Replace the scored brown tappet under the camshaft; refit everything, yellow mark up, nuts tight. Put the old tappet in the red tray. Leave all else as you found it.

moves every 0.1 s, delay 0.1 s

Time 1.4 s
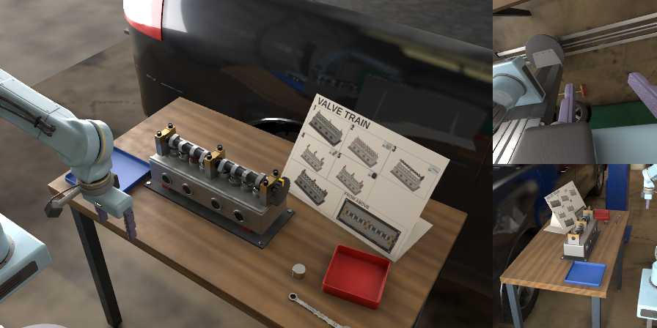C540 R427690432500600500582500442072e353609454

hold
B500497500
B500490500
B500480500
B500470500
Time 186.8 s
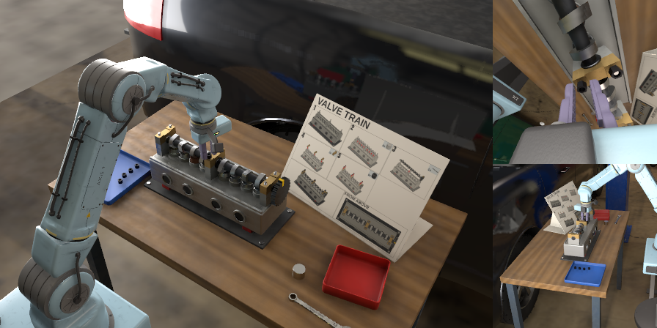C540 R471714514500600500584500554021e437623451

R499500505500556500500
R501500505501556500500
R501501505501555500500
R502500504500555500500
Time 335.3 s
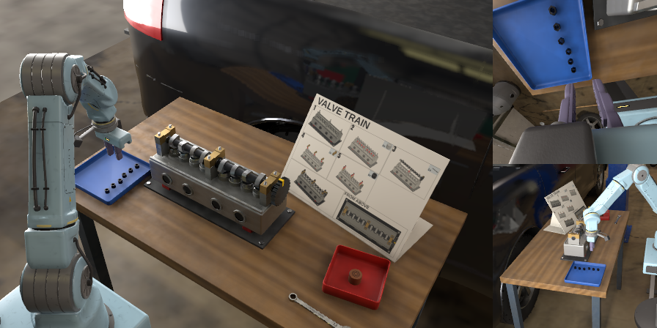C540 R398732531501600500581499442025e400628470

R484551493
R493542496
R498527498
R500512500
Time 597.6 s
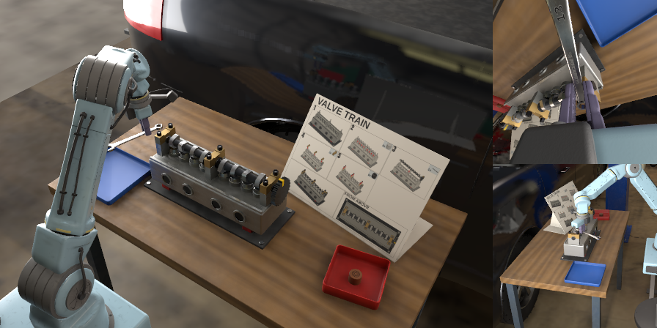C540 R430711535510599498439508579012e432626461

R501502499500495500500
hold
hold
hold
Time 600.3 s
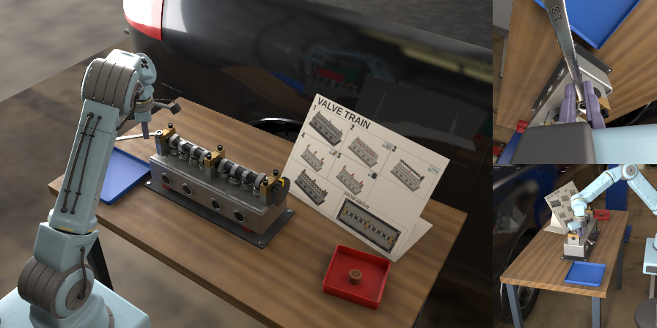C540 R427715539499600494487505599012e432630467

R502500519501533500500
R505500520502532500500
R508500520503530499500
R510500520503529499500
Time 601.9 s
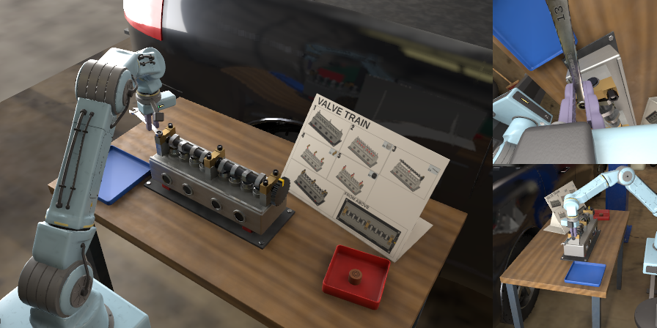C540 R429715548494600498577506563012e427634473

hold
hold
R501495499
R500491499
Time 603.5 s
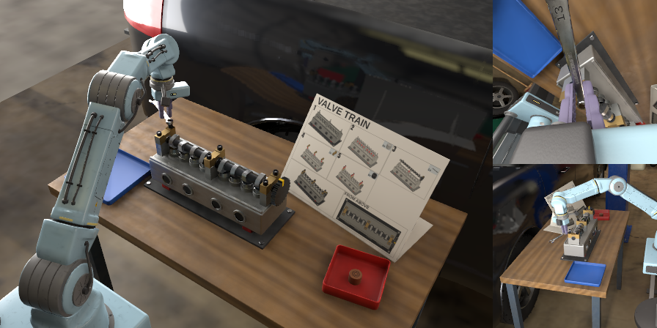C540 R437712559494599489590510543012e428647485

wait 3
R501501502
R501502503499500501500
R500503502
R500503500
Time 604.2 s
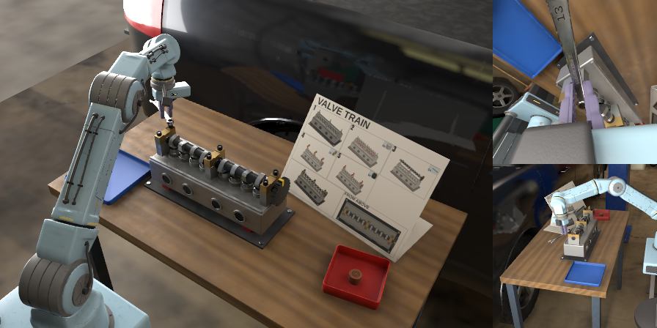C540 R438713560493599488590511543012e428648486

R500502498
R500502498
R500501498504500500500
R501501500507500500500
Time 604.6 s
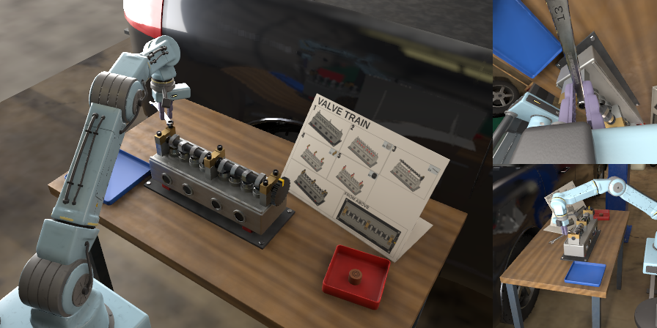C540 R438714559493599489590511543012e428648486

R501501500507501500500
R500504501505501499500
R500503500503500499500
hold
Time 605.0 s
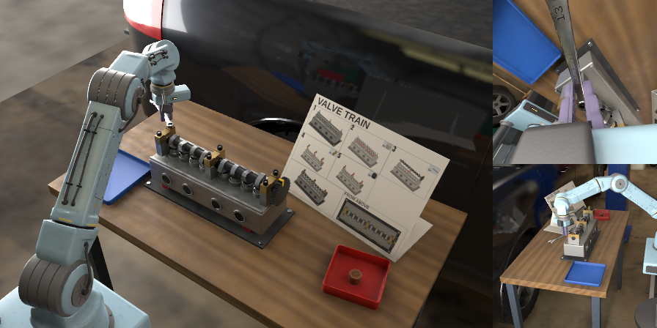C540 R438715559494600498590506543012e429643482

hold
R505500503500516500500
R509500505500531500500
R512499505501536500500
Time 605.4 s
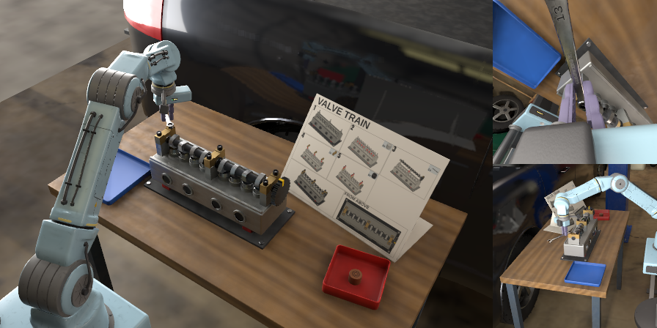C540 R439715560494600499596506529012e429644482

R513499503501537500500
R515500501500536500500
R516500499500536500500
R517500496500535499500
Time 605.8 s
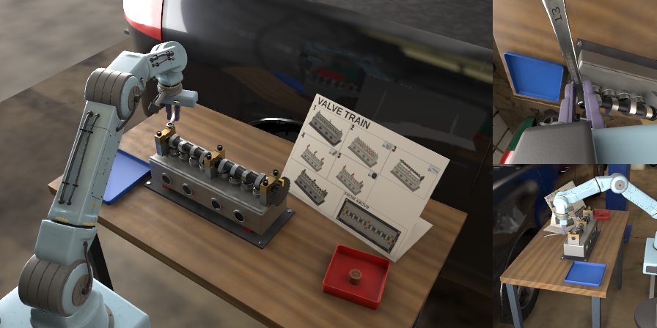C540 R443715561493600503597507478012e428644482

R518500493500534499500
R518500490500533499500
R518500488499532499500
R517500485499531499500
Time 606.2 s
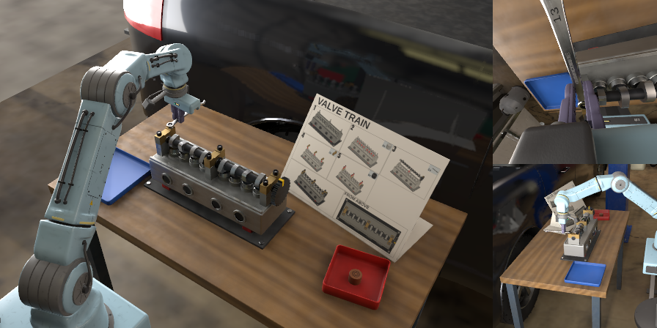C540 R447715560495600506577508437012e427642481

R516500483498529499500
R514500481498527499500
R512500479497525499500
R511499479497521499500
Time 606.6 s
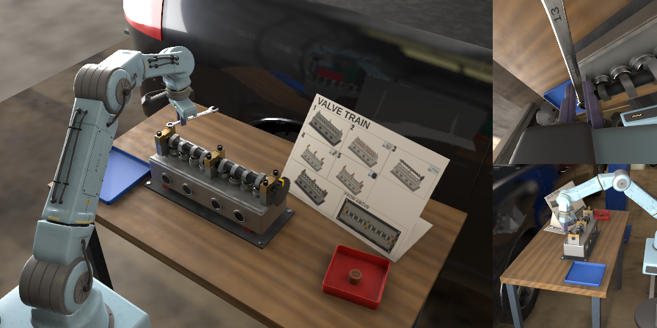C540 R450715558497600510548510413012e424639479

R509499479496517499500
R508499480496511499500
hold
hold
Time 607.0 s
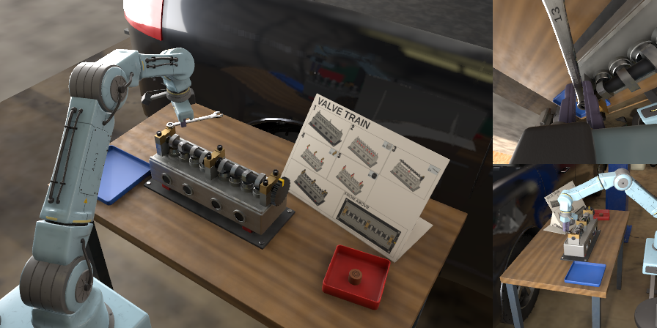C540 R451715556499599510533510406011e422637478

R503500492496496500500
R499499501496489499500
R499499502497490499500
hold
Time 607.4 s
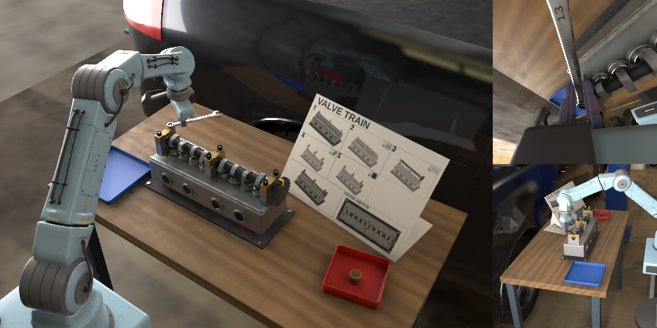C540 R451715557498600507542507410012e423640480

R501500500
hold
R501499500
R501495500
R501491500
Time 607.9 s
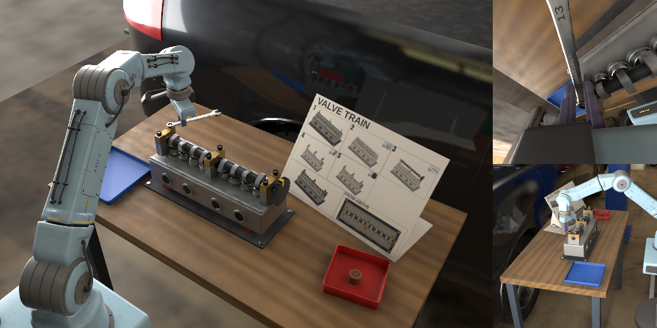C540 R451714557498600507543507410012e423640480

R500489500
R501488500500498500500
R502481499500492501500
R507476496500485501500
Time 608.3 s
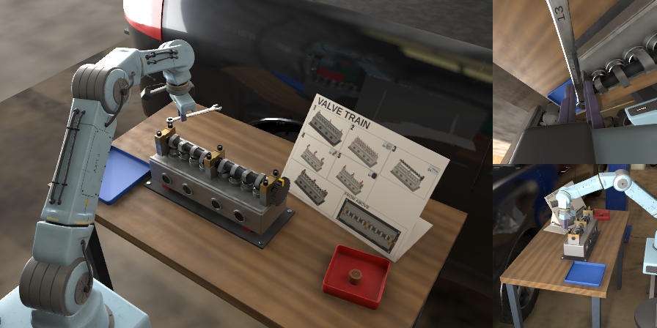C540 R451709557498600507545507411012e423639479

R520482488499478501500
R533491478499473501500
R541497473500473502500
R540499471499474502500
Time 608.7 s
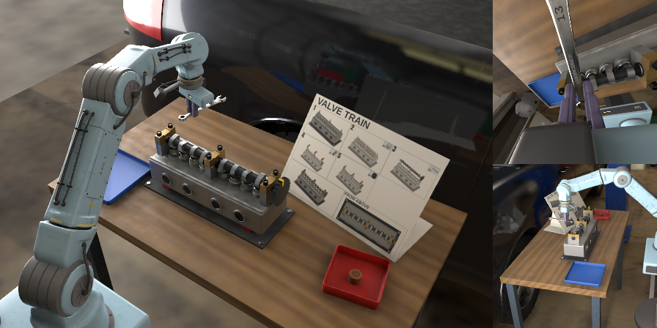C540 R464703549493600505576508435012e433636473

R540500470499474501500
R539500470499474501500
R539500468499474501500
R539501468498474501500
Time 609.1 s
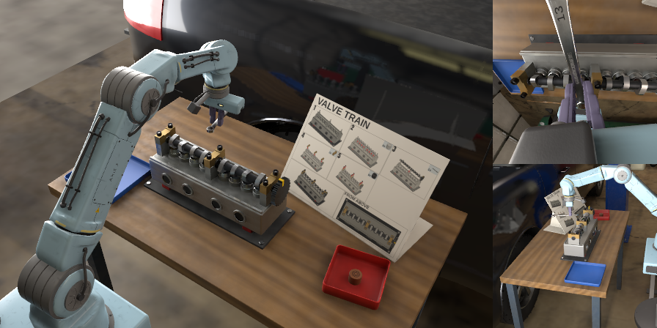C540 R481703535490600500595509470012e444636467

R539500467498474501500
R540499466499473501500
R540500465499473501500
R539501464498474500500
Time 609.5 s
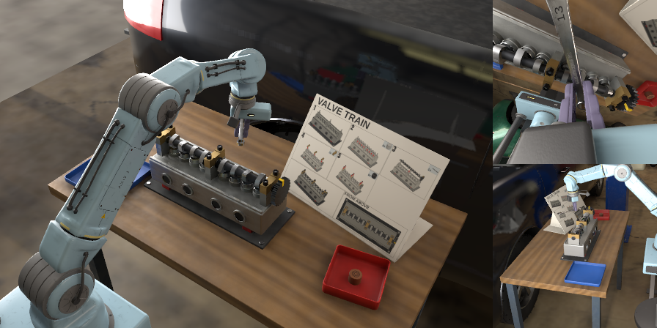C540 R498703520490599494599511509012e454637460

R538504465498473500500
R535509466498473500500
R522518476499477500500
R508523489499484500500
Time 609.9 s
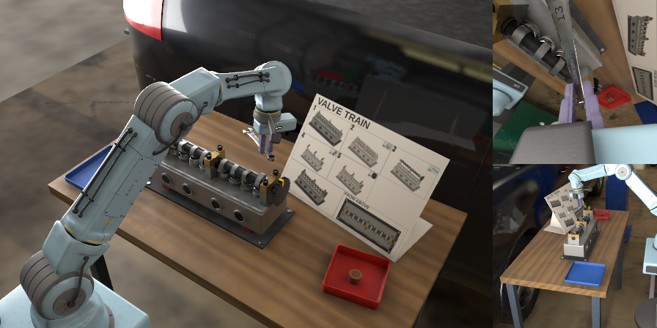C540 R512707506493599488589511545012e461638454

R500516497499491500500
hold
hold
hold
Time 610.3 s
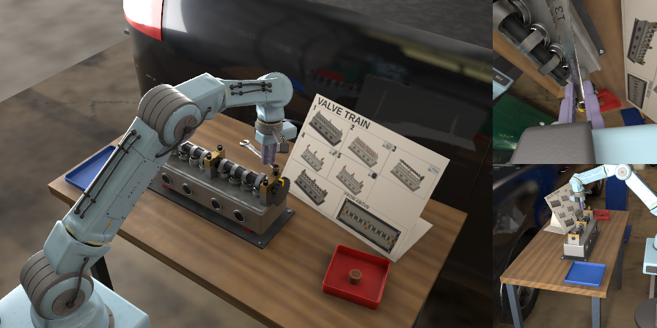C540 R512712506494599487585512552012e462639454

hold
R500500500
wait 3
R499502501500499501500
R499504502
R499504502500499501500
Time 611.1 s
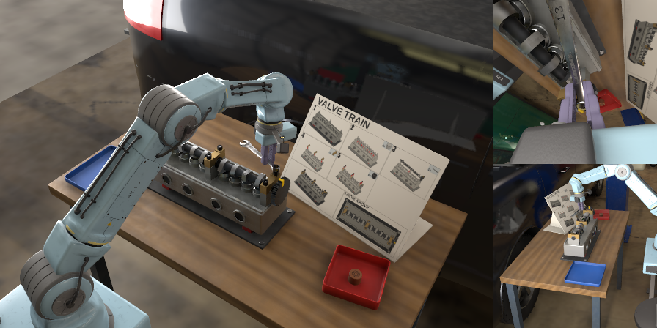C540 R512712506494599487584512553012e462639454

R500503501
R500502498
R500501497501500500500
R500501498504500500500
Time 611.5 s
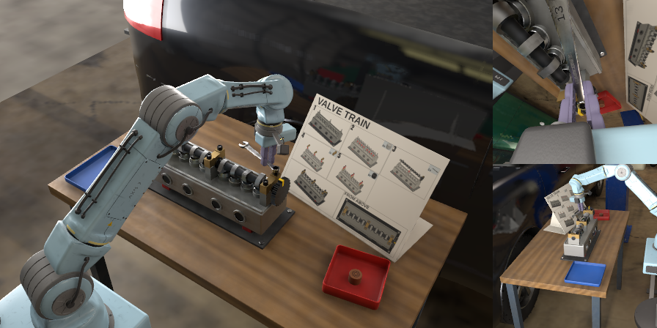C540 R512714506493599487584513553012e463639454

R500500500507500501500
R500501500507500501500
R500503501506500500500
R500503501
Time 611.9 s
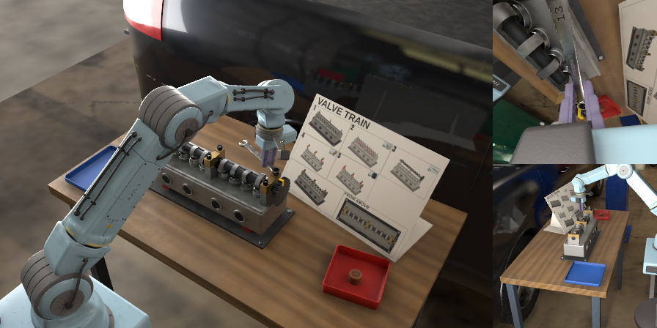C540 R512714506493600496584508554012e463637450

hold
hold
R504500504501516500500
R509500506501531500500
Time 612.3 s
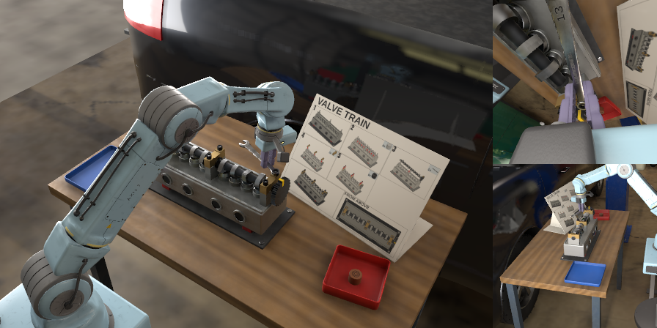C540 R512715506493600497585507552012e463637450

R511500506500536500500
R512500505500537500500
R515500503500537500500
R516501501500535500500
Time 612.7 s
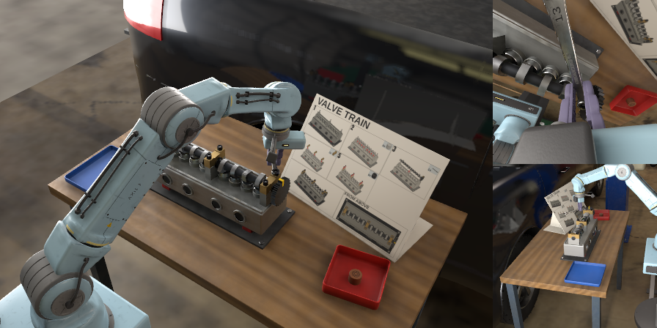C540 R516715508492600502600508501012e464639453

R518501498500534499500
R520501495500534499500
R520501492500533499500
R520500489500532498500
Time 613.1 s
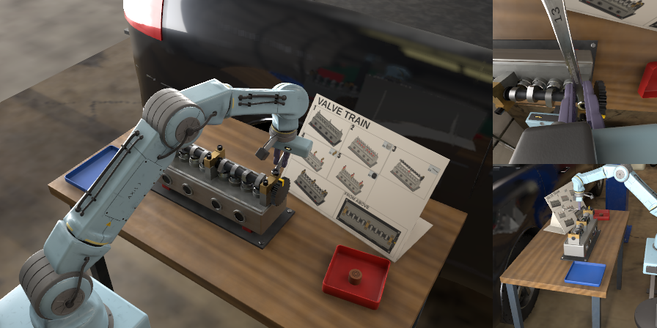C540 R521715508492600506586510450012e464642455

R519501486499530498500
R519501483499529498500
R517500480499527498500
R516501478498525498500
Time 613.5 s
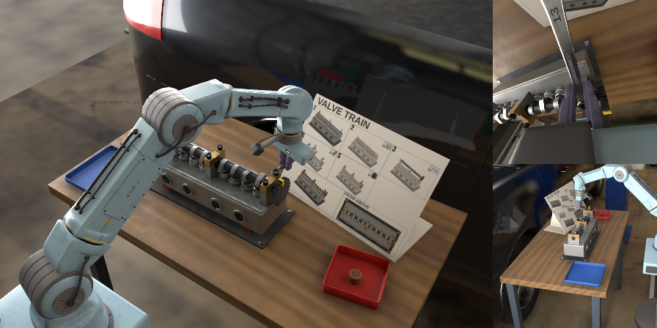C540 R524715506495599509562511422012e463641455

R515500476498523498500
R513500476497519498500
R511500477497512498500
R511500478496507499500
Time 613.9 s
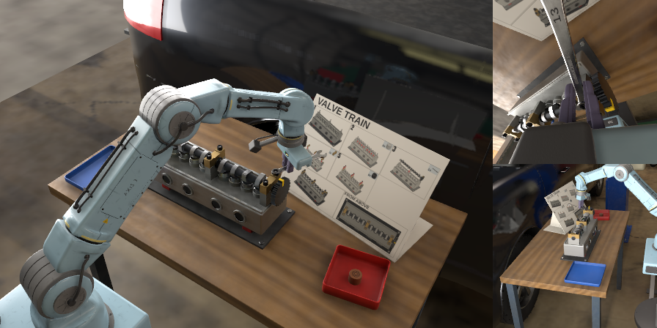C540 R526715505497599511544511411012e462640455

R510500479496505499500
hold
R509500481496502499500
R504500491496495498500
R499500500496489498500
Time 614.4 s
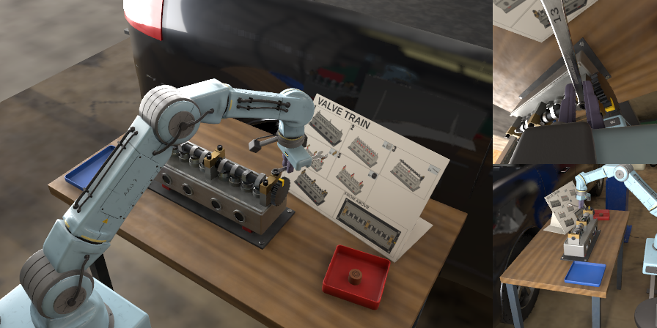C540 R526715504497599512543512411012e462640455

R499500502497491499500
R500500500499495499500
hold
R501499499
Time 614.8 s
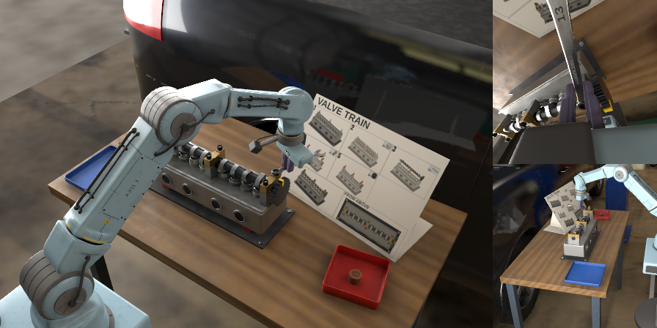C540 R526715505497600508553509415012e463640456

hold
R500495500
R500491500
R500489500
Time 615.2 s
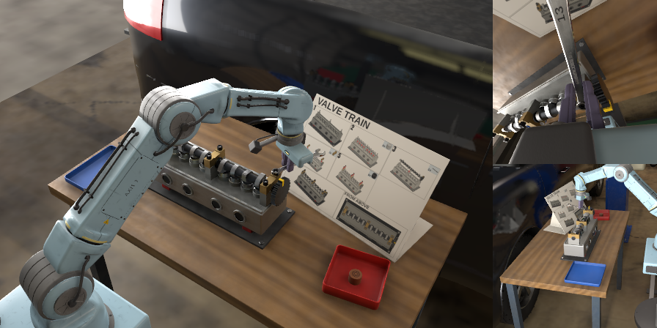C540 R525714505498600508553508416012e462640456

R500489499500502500500
R502491496500513501500
R504492491500527502500
R503492484501540502500
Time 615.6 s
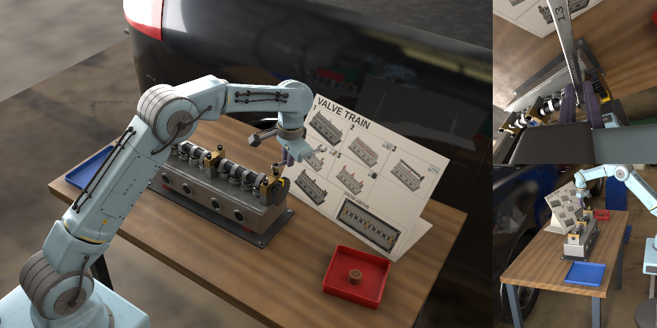C540 R526709504498600509541509409012e461638455

R499493478501548502500
R495495473502552502500
R490500471502553502500
R486501469502553502500
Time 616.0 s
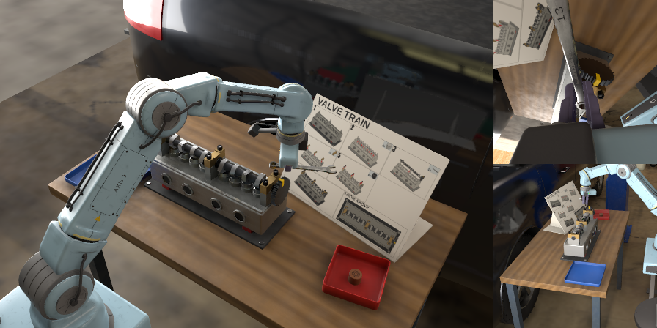C540 R525707494502599511470511405012e452631453

R483502471502553502500
R483505476503552501500
R482508481503551500500
R485509488502542500500
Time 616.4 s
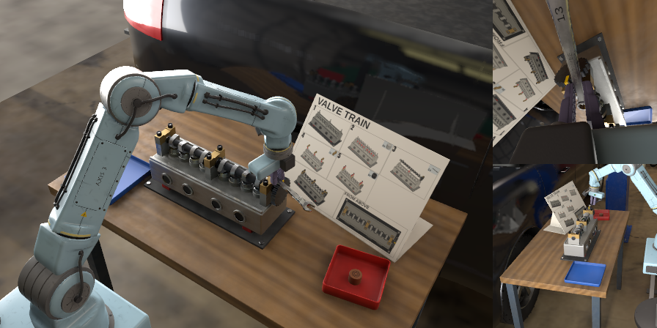C540 R519708483508599511416512447012e444626453

R490510494501531500500
R496507498500516500500
R498502499500505500500
hold
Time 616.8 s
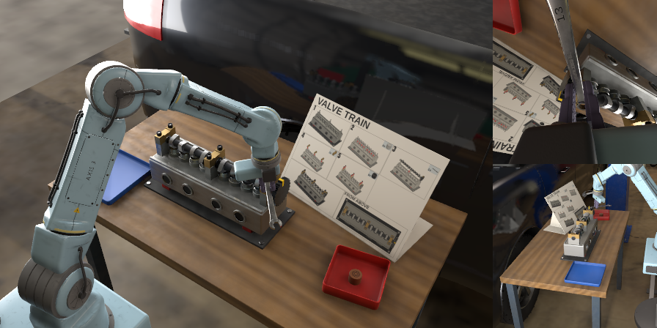C540 R514712480513599508401513492012e437625456

R500500500
hold
hold
hold
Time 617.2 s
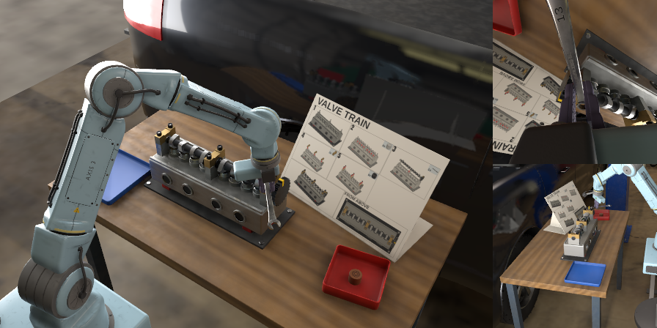C540 R514712480513599508401513492012e437625456

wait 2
R499501499500500499500
R499502498499500498500
R499502498
R500503500
hold
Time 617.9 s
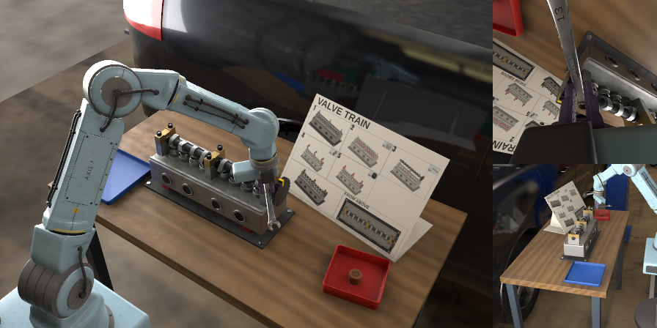C540 R514713479514599508401515492012e436625457

R501501502
R501501502497500502500
R500501501493500503500
R500502501493501503500
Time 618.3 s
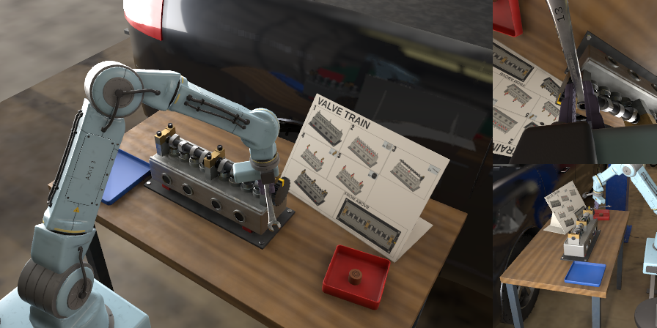C540 R514714480512599504401512491012e437627459

R500504500495501502500
hold
R500501500
hold
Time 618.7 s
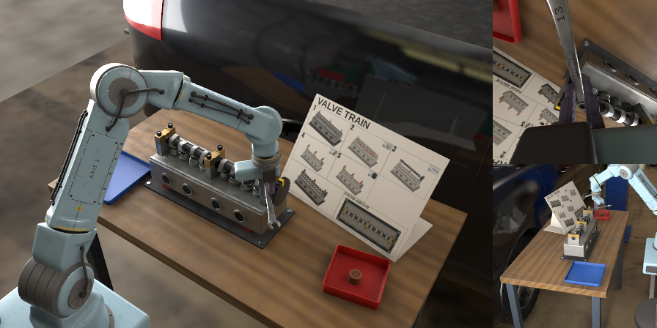C540 R514715480510599498401510491012e438629461

hold
R494500499500516500500
R490500499500531500500
R488500500500536500500
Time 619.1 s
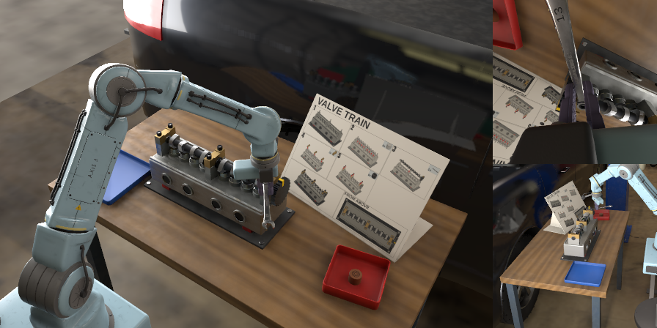C540 R512715479510599497401510507012e437629462

R487500502500536500500
R486500505500537500500
R485500508501536500500
R486500511501534500500
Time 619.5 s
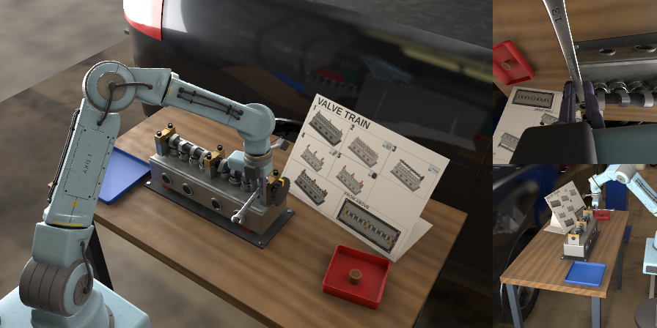C540 R507715480507599492421510561012e429633471

R486500514501534501500
R487500517501533501500
R488500519501531501500
R490500521502529501500
